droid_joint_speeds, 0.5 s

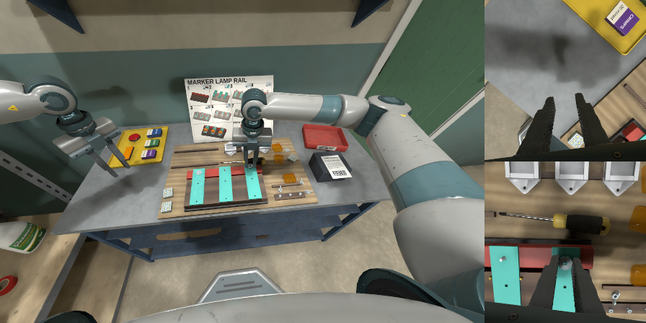R joints 83 29 -86 111 84 -93 89, 544 -87 82, 0 0 -100, -13 -99 0, 21. L joints 116 62 -118 117 -82 81 -77, 517 368 148, 0 0 -100, 78 -62 0, 33. Torso joints 637. Base. Camera 133 -7 579, 65 -7 -76, -11 -99 0

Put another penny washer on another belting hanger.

[-0.03, 0.00, -0.01, 0.00, -0.03, 0.02, 0.00, 0.86, 0.00, 0.00, 0.00, 0.00, 0.00, 0.00, 0.00, 0.74, 0.000, 0.000, 0.000, 0.000]
